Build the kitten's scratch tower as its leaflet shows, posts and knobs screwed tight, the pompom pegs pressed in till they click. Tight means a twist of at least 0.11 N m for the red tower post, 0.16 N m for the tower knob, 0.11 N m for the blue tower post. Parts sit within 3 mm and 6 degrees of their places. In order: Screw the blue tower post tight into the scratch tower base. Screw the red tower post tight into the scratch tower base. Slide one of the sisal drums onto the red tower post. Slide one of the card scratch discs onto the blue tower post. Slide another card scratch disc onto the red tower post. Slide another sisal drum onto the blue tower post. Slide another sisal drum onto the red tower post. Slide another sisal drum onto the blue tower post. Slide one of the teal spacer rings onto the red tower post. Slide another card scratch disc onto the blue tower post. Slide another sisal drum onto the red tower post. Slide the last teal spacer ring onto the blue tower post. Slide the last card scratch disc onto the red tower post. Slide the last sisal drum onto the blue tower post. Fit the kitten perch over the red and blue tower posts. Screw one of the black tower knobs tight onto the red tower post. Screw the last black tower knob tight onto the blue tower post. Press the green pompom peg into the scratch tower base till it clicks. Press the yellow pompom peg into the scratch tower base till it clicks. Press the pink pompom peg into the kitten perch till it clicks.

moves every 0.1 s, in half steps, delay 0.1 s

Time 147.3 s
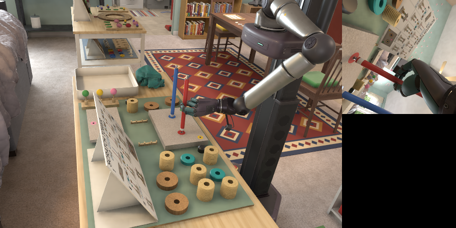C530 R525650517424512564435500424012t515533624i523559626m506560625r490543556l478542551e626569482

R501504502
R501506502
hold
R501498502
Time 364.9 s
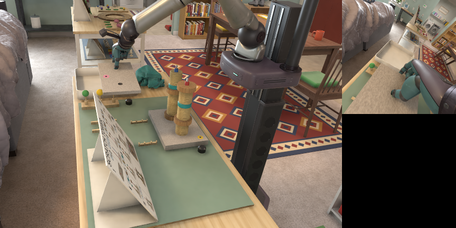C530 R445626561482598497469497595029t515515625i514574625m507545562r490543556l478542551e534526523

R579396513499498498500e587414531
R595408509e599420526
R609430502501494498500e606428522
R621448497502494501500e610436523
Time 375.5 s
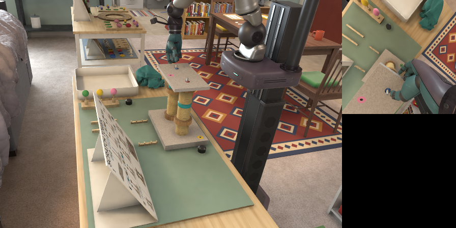C530 R511621565523564427480577561036t514511625i515582625m507543574r490540566l478539560e555501553

R495460526
R499468512
hold
hold
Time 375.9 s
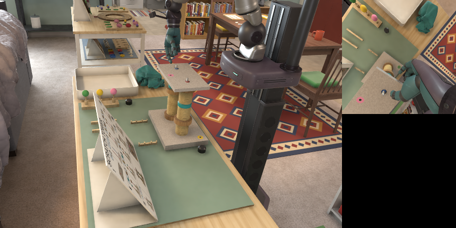C530 R509616570523564427480577561036t514511625i515582625m507543574r490540566l478539560e557500554

R502498501
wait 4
R502500499
hold
hold
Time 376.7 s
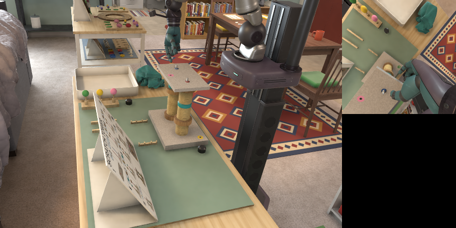C530 R509615570523564427480577561036t514511625i515582625m507543574r490540566l478539560e557500554

R502496501
R504486501e499490496
R503472503e499474496
R502456501e499458496
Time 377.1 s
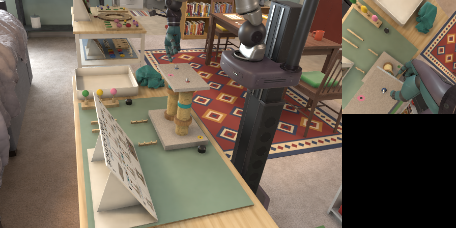C530 R509614570523564427480577561036t514511625i515582625m507543574r490540566l478539560e558499554

R502444501e504448499
R502436501e508444500
R501440502e506446500
R501444502e502448499
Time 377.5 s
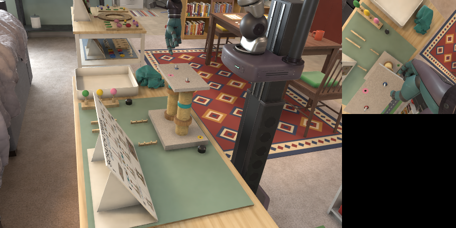C530 R509604570523564427480577561036t514511625i515582625m507543574r490540566l478539560e558491554

R502448501e500450500
R502448501e500448500
R502448501e500448500
R502448501e498448499
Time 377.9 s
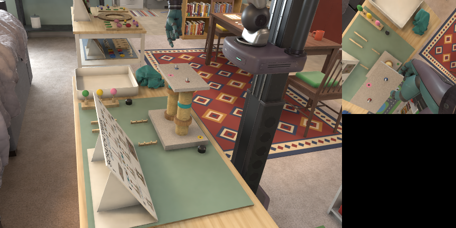C530 R509595570523564427480577561036t514511625i515582625m507543574r490540566l478539560e559482554

R502448501e498448499
R502448501e498448499
R502448501e498448499
R502450501e498448501
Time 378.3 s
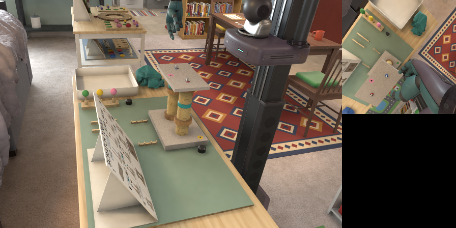C530 R509586570523564427480577561036t514511625i515582625m507543574r490540566l478539560e559474554

R501454502e494450500
R503466503e491460502
Re492476500
hold
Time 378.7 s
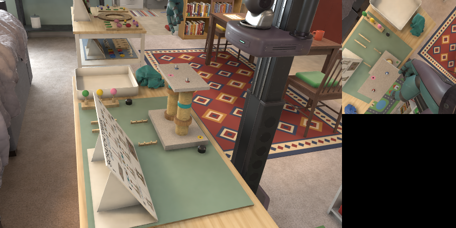C530 R509579570523564427480577561036t514511625i515582625m507543574r490540566l478539560e558465554

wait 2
Ri500501500
R502498501t500497501i501505501m499500506
Rt500490501i504512501m499503523
Rt501482500i505518500m498525544
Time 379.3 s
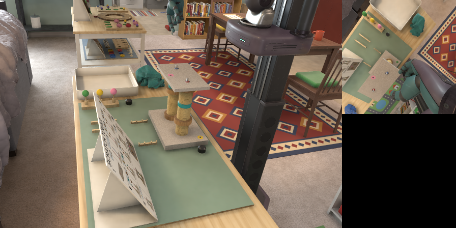C530 R509579570523564427480577561038t514510625i515583626m506543575r490540566l478539560e557464554

Rt501481498i506516499m500557544
Ri506512498m501558527
Rt500494498m502535506
Rm501515499
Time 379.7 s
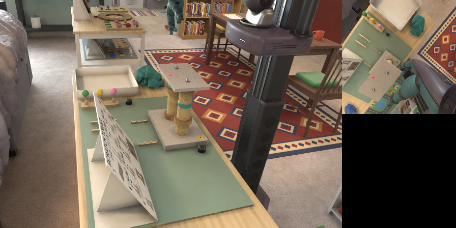C530 R509579570523564427480577561092t515490624i522603625m505591626r490540566l478539560e557464554

hold
Rt500499500
hold
hold
hold
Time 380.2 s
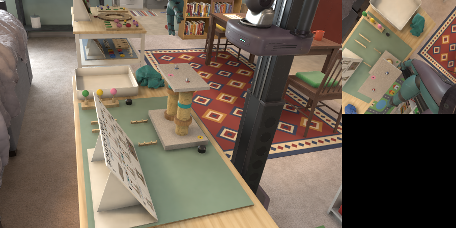C530 R509579570523564427480577561096t515488623i524606624m506606625r490540566l478539560e557464554

hold
R503502503502500501500
R504508509506500500500
R507518519515500500500
R508528531525498500500
R509536546533496501500
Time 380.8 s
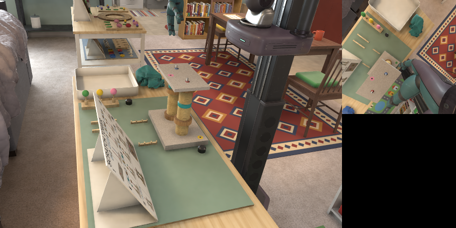C530 R509580571523566429480575563096t515488623i524606624m506606625r490540566l478539560e557464553

R507542558543494503500e486508482
R505544568550490507500e485510477
R499542572555486512500e487512472
R491534574557480517500e485514465
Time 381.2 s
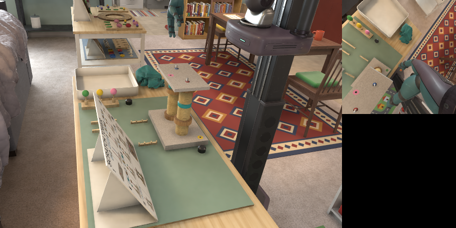C530 R510588581524581446477559578096t515488623i524606624m506606625r490540566l478539560e554465550

R478526567556474523500e484516459
R465516555554466529500e481518454
R453510535547458533500e483520448
R446504508538450535500e486522444
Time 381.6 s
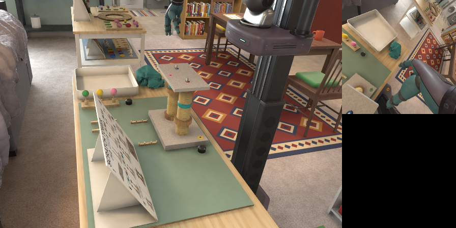C530 R507594594519596479460527588096t515488623i524606624m506606625r490540566l478539560e552468544

R443500481528444536500e489524441
R445500450517438536500e493524440
R455502422506436533500e495524441
R470504401495436528500e497524441
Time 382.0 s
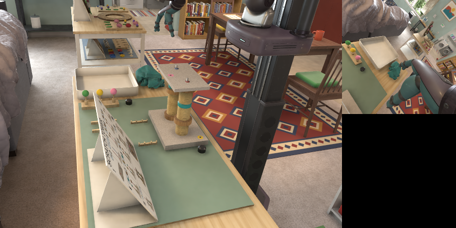C530 R496594594502600501432500573096t515488623i524606624m506606625r490540566l478539560e550471535

R488506389486438521500e500522446
R505508381477442515500e503522451
R521510381473448507500e504520455
R531508390472454503500e505518460
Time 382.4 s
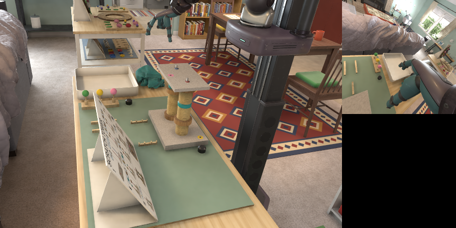C530 R492596575489599493410493543096t515488623i524606624m506606625r490540566l478539560e550475526

R538506403473460499500e505516466
R540504420476468496500e505514474
R537504438481474495500e503510480
R527502460486484496500e501506488
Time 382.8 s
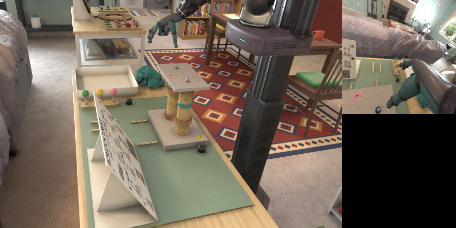C530 R498597557492597476402497520096t515488623i524606624m506606625r490540566l478539560e551478519

R516500477490490497500e500504494
Re500502500
hold
hold
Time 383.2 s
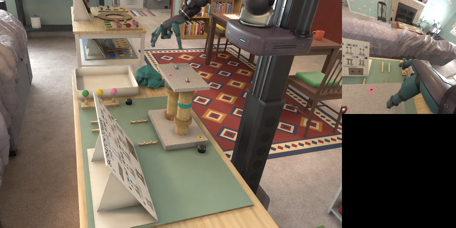C530 R501597550496595470401500513096t515488623i524606624m506606625r490540566l478539560e551479517

hold
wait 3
R503500505
hold
hold
